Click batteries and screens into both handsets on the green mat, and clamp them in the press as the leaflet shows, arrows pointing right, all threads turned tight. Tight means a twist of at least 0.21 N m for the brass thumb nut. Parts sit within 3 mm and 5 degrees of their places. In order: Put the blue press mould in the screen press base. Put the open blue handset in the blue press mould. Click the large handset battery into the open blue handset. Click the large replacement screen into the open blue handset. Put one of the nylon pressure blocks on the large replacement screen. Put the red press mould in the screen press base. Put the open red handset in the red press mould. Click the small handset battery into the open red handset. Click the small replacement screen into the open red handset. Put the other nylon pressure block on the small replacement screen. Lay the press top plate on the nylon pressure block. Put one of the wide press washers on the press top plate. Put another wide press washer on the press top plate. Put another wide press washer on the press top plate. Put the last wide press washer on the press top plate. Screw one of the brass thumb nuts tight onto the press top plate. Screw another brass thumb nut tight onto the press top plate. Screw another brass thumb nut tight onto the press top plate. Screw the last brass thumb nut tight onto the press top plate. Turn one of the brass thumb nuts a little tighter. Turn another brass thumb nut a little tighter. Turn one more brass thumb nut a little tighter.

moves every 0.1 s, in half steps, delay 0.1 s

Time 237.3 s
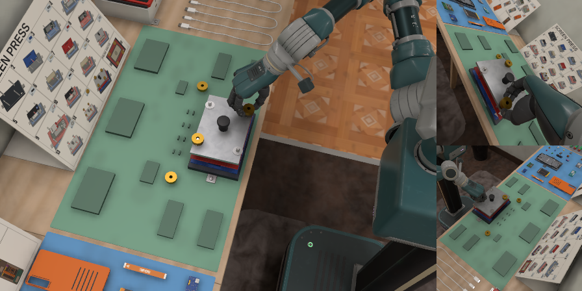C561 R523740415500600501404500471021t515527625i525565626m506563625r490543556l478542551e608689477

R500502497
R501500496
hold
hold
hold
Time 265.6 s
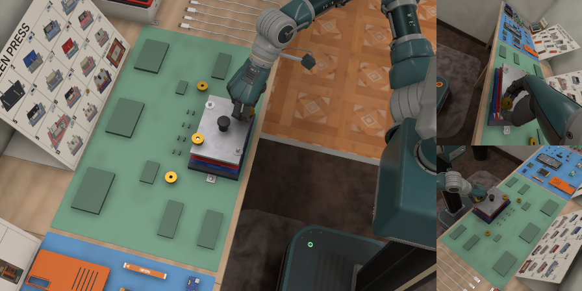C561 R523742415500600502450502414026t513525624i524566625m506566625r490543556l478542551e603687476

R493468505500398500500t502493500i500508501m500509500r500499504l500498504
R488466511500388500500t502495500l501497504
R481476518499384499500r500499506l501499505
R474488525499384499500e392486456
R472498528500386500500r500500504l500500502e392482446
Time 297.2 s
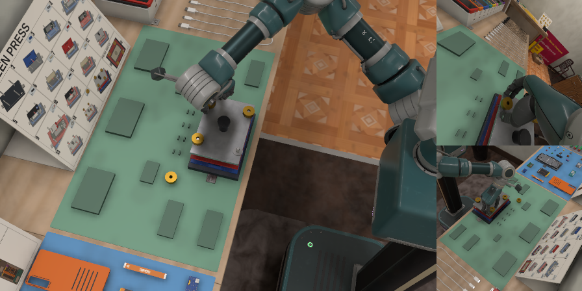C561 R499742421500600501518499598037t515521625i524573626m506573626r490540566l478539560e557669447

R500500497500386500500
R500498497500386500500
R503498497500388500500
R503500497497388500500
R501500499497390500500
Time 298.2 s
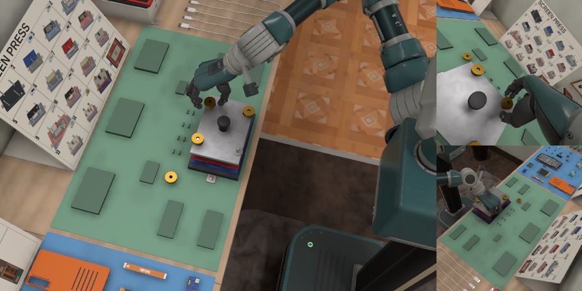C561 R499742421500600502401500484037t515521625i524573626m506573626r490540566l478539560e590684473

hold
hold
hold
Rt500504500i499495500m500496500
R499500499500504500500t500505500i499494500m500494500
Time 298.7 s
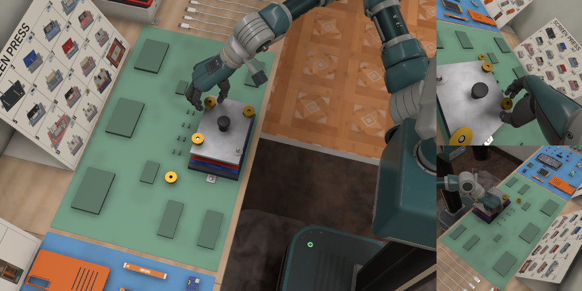C561 R499742421501600501404501471036t515521625i524572626m506572626r490540566l478539560e591685473

R500500497500506500500t500505500i500494500
Rt500505500i500494500m500494500
R503500497500504500500t500501500i500498500m500499500e501494499
R501500499500510500500t501512497i499494498m500495498r500500499l500500499e503494500
R500498497500538500500t503529489i498486495m499488494r500500497l501500497e490508499
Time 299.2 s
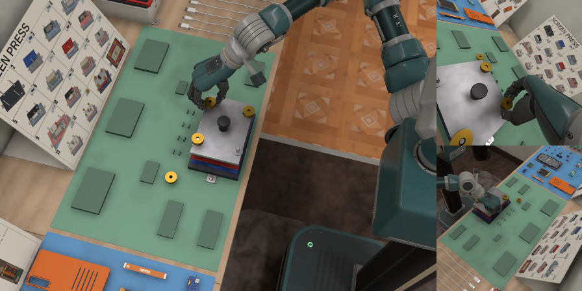C561 R499742421501600501402501479023t515527624i524565625m506564625r490540565l478539559e591684473

R500498497501568499500t505542479i497479491m499480490
R500498497503590500500i497479492r500500497
R500498497503602500500t507541480i497477491m499481492r500500497l501500498
R499496499501610501500t508539481i497478492m498482492l501500498
R499498499503612500500t508535484i497481493m499484493r500500497l500500498
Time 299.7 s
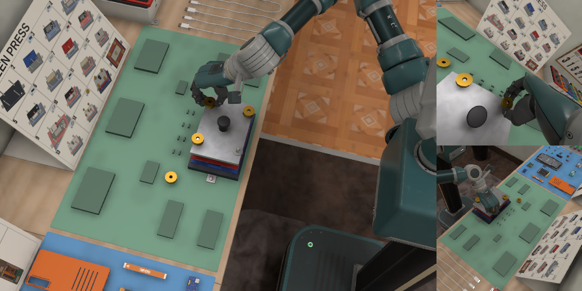C561 R499742421501600500414501551018t511529624i525563625m506562624r490540561l479539556e579680467

R500498500503612500500t509530488i496485495m500488495r500500497l500500498
R500498500503612500500t508523492i497489496m501493497l500500498
R501498499503614500500t507518495i497492497m500495498r500501497l500501498e423486433
R501498499503614500500t506514496i498494498m500497499l500501498e433476428
R501498499503614500500t506512497i498495498m500498499e443474429
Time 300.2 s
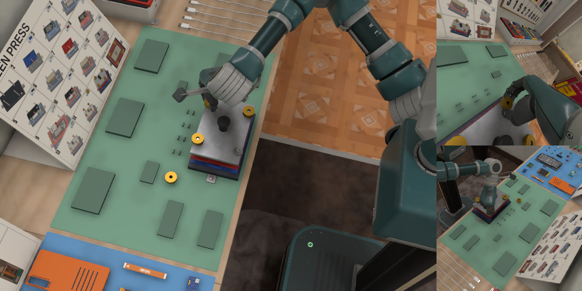C561 R499742421500600500496500600020t513528624i524564625m506562624r491541557l479540552e558674451

R501498499503612500500t506514497i498493498m500497499r499501499l500501499e453474433
R501498499501612499500t506520494i498489497m500494498e460490445
R501498499500614500500t506528490i498485495m500490496r499502499l500501499
R500498500500614500500t506529489i498484495m500489496
R501498501501612501500t506529489i497483494m499488495e483526495
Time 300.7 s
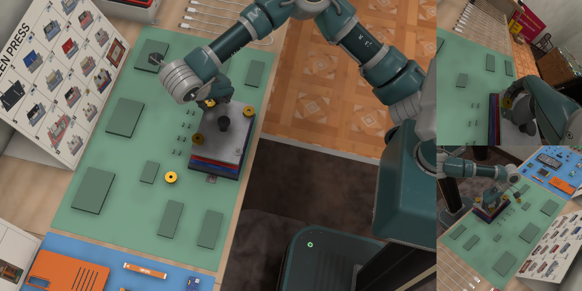C561 R500742420500600501581499558020t514529624i524564625m506562624r490543556l478541551e549674440

R503498500501612501500t507528490i497484495m499489496
R503498500500614500500t507526491i497485495m500490496
R501498499500614500500t507524492i498486496m500492497
R501498499500612500500t506522493i498488496m500494497
R503498500499612501500t506519494i498490497m500494498
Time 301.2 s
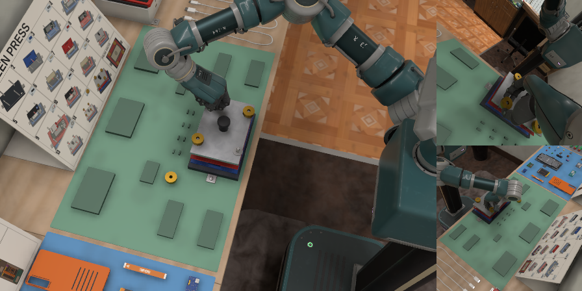C561 R499743420500600502593500464020t515528624i524564626m506562625r490543556l478541551e551678445

R503498500499614501500t505517495m500496498
R503498500499614501500t505516496i498490497m500496499
R503500500499612501500e574512570
R501498499499612501500
R503498500497612500500e588510561
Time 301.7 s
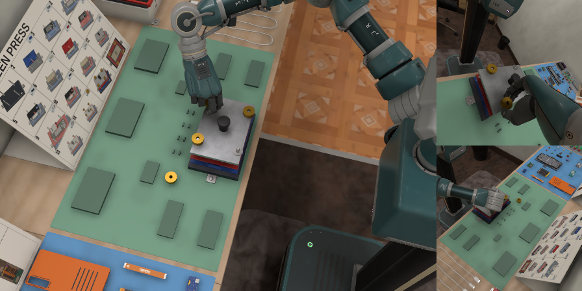C561 R499743421500600502521502402021t515528624i524564626m506562625r490543556l478541551e568679461

R503500497499612501500e590508552
R503500497499610501500e584508544
R503498497499588501500t505515496i498491497
R503498497499548501500
R501498496499516501500
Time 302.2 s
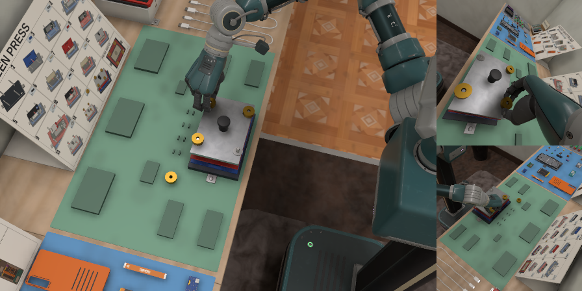C561 R499743421501600501445501416021t514528624i523564625m506563625r490543556l478541551e585679470

hold
Rt506516495i499490497
R504498496500502500500t503509498i499495499m500497499
R503498497500506500500t500501500i500499500m500499500e503512506
R503498497500508500500t500499500i500501500m500501500e505514507
R503500497500508500500t501499500i500502500m500502500e503514506
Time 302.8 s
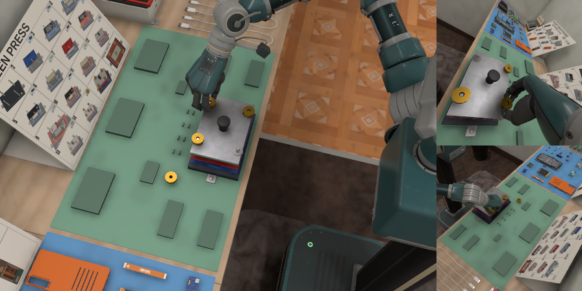C561 R499743421500600501442501418022t513526625i523565626m506563625r490543556l478541551e586680470

R503492497500486500500t501498500i500503500m500503500e493516502
R503476497501444499500t501498500i500503500m500503500
R497458494500408500500t501493500i500507500m500509500r500499502l500499502
R494446486500392500500t501494500i500507500m500510500r500498506l501498505
R487450472500390500500t501496500m501507500r500499505l500499504
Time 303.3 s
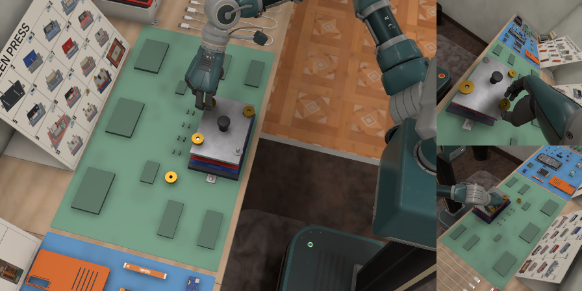C561 R499737420500600501481501402034t514521625i523570626m506570625r490542557l478541552e575683467

R478468453500390500500r500499503e384492420
R470492438500390500500r500500502l500500502e376494399
R467504432501390499500r500500502e382502386
R470506435501394499500r500500502l500500503
R474506445501406499500r500500502l501500502
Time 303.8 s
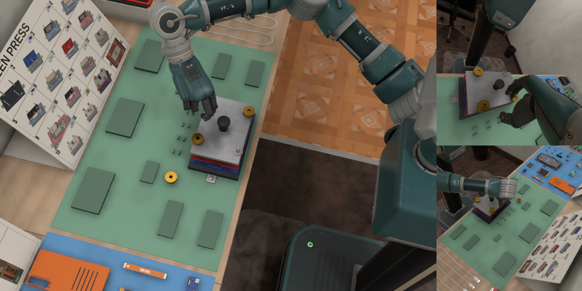C561 R491732406500600500577500436041t515519625i523574626m507575625r490541563l478540557e547683442

R478508450501418501500r500500502e439492394
R479508452501422501500r500500502l501500501e455456376
R479504452501420501500e467438357
R476504452501418501500r500499501l500499501e477454355
R472506448501410501500r500499501e482482371
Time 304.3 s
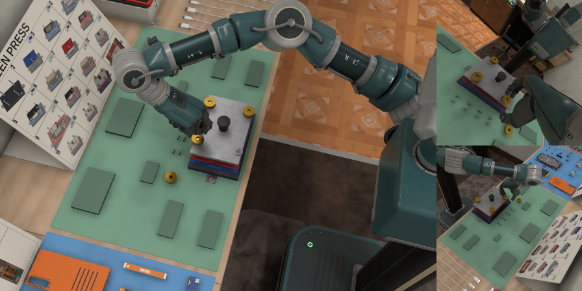C561 R486734395500600500600500497041t515519625i523574626m507575625r490541565l479540559e536673411

R470508441500398500500e485504400
R470510438500390500500e487516437
R471514439500390500500e489524474
R476532449500390500500e489530509
R482550463500390500500e488540543
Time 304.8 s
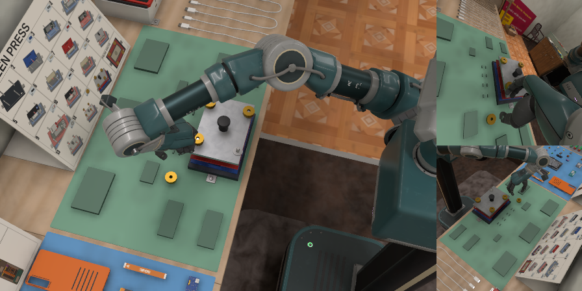C561 R478737380501600500563499577041t515519625i523574626m507575625r490540566l478539560e533676397

R492560479499390501500e491546573
R498560493497390503500e500530584
R503550497497390503500e513508584
R506536497499396501500e517506580
R506520497500430500500
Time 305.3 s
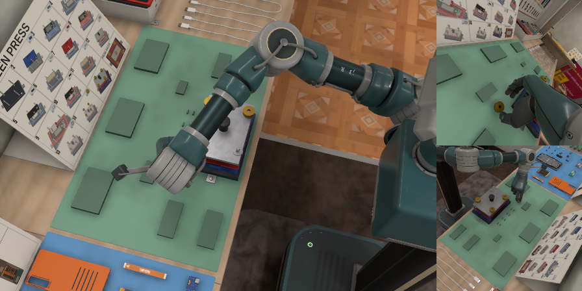C561 R476751377500600501471500596041t515519625i523574626m507575625r490540566l478539560e534682416

hold
R500500497499496501500
hold
hold
R503498500500500500500
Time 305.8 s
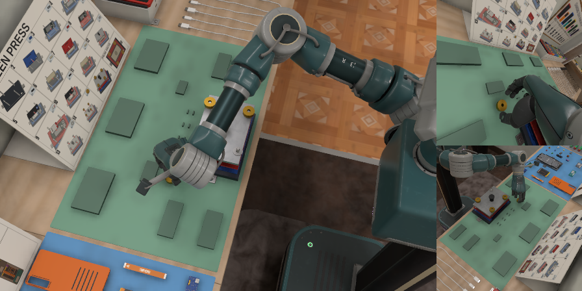C561 R476753376500600500451500587041t515519625i523574626m507575625r490540566l478539560e535682420

hold
R501508499
R501526499
R501538499
R501534499
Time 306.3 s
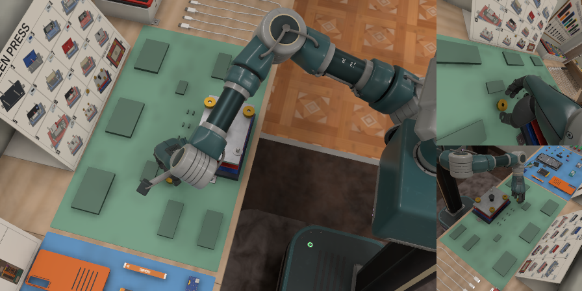C561 R476757377500600500451500587041t515519625i523574626m507575625r490540566l478539560e535685420

R503522497
R503510497
hold
hold
Rt500506500i500494500m500495500
hold
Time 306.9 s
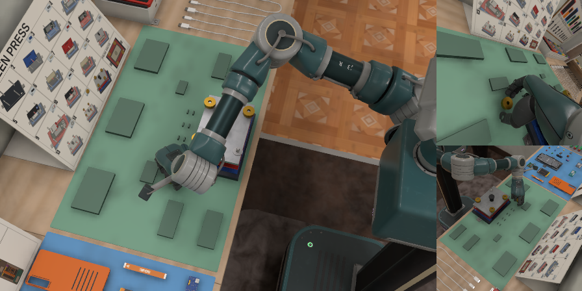C561 R476760377500600500451500587041t515519625i523574626m507574625r490540566l478539560e534686419

Rm500495500
Rt500505500i500493500m500495500
Rt500505500i500493500m500495500
Rt500500499i500493500m500495500
Rt500499500i500492499m500494500
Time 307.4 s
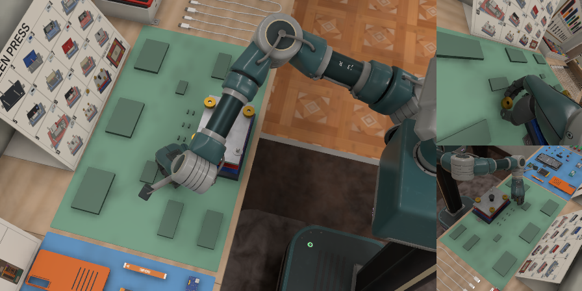C561 R476760377500600500451500587025t515526625i524567626m507566626r490540566l478539560e534686419

Ri500491499m500500499
Ri500491499
Rt501505499i499497499m500498499
Rt501511498i499496498m500494499r500500498l501501498
Rt501515496i498495497m499492498r500500497
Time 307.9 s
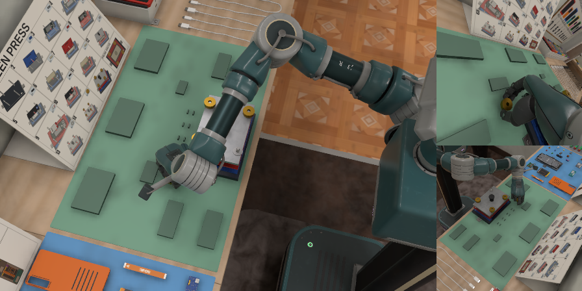C561 R476760377500600500451500587024t515524625i524562626m507564625r490540566l478539559e534686419

Rt501513497i499494498l501501497
Rt501509498i499496499m500496499r500500497
Rt501508498i499495499r500500497l500500498
Rl500500498
Rr500500497l500500498
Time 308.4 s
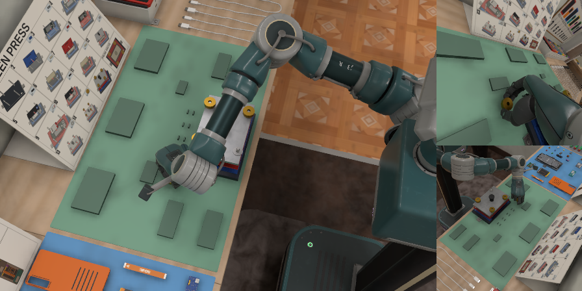C561 R476760376500600500451500587022t515526624i524562626m507563625r490540561l479540555e534686419

R501494499
R501480499i499496499r500501497l500501498
R501458499
R501438499
R513426501500490500500r500501499l500501498
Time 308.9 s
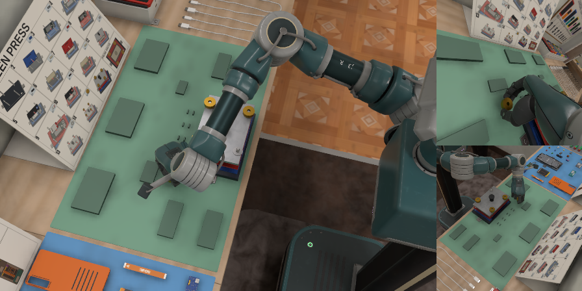C561 R476755377500600500451500587022t515526624i524562626m507563625r490541558l478541553e535682420

R532420507500472500500
R556428513500448500500
R579450520500426500500t500510498m499495498r500501499
R593472525500412500500t500511498i499494499m499494498
R598482526500406500500t500512497i499494498
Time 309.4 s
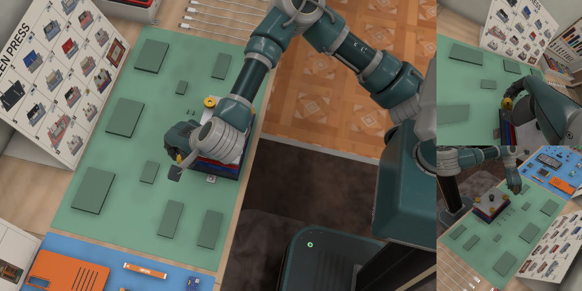C561 R488738380500600501420499560022t515526624i524562626m506563625r490542557l478542551e550673441

R595484523500408500500m500494497r500501499
R587486520500416497500
R577492516500426497500e593528582
R562500512499438499500e581528562
R546508509499454499500
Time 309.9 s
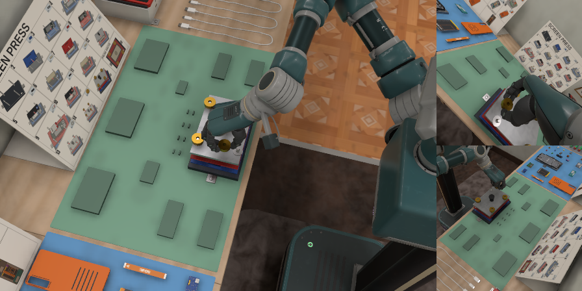C561 R510735387500600501401500489022t515526624i524562626m506563625r490543556l478542551e574678464

R529516504499472499500
R514516499500488500500t501510498i500496499m500495498
R504510498500496500500t501508498i500497499m500496499
hold
hold
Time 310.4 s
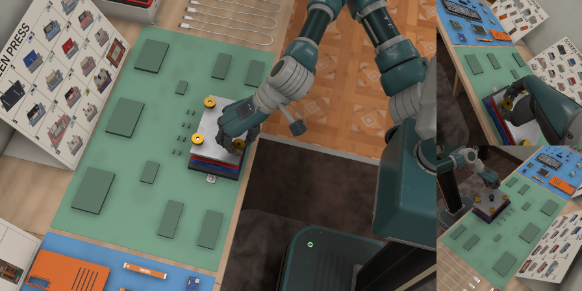C561 R515738388500600501404500471022t515526624i524562626m506563625r490543556l478542551e579682468

Ri499496499m500495498
hold
R501502496
R501506496
R503508497
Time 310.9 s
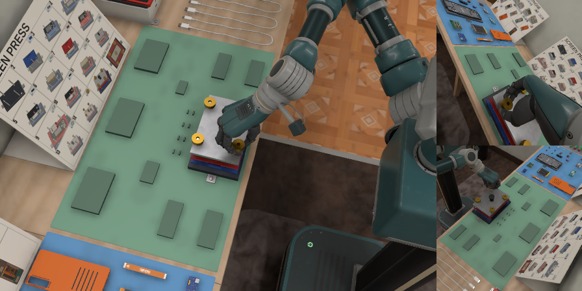C561 R515739388500600501404500472022t515526624i524562626m507563625r490543556l478542551e578682468

R503506497
R501506499
R500506497
hold
hold
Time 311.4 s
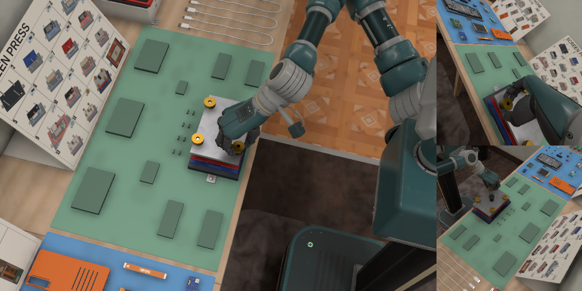C561 R515741388500600501404500472022t515526624i524562626m507563625r490543556l478542551e578683468

hold
R503502497
R503504497
R501504499
R501504499
hold
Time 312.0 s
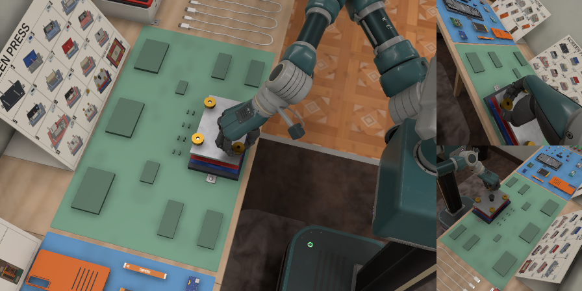C561 R516741388500600501404500472022t515525624i524562626m507563625r490543556l478542551e578683468

hold
R501500499501542499500t500510498m499494498e472494483
R501498499501586499500t500512498i499495499m499493498
R501500499503608500500
R501498499501610501500
R501500499501612501500t501512497m500493497e416462414
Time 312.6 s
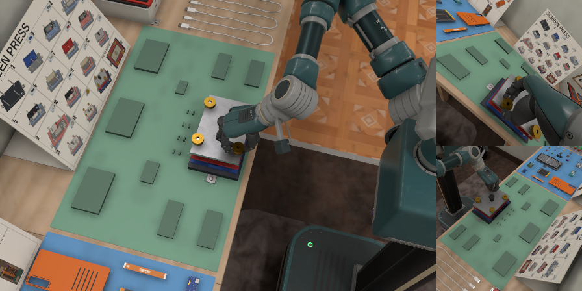C561 R515741388500600500407500538022t515526624i524562626m506563625r490543556l478542551e563678457

R503500500503614500500e427456407
R503500500503614500500e451428396
R503500500503612500500e469424397
R504498498501612501500e478438408
R504500498500612500500e478474432
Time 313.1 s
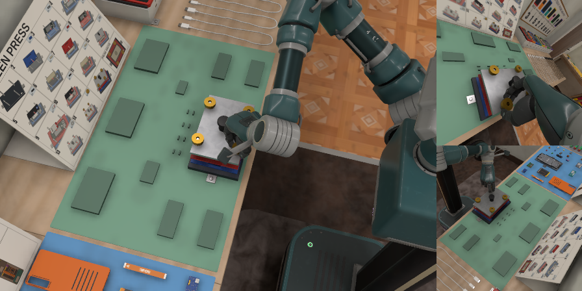C561 R516741388500600501472499596022t515526624i524562626m506563625r490543556l478542551e551662432

R504500498500612500500
R504498498500612500500
R503500497500612500500e482516490
R503500497500612500500
R503500497500612500500
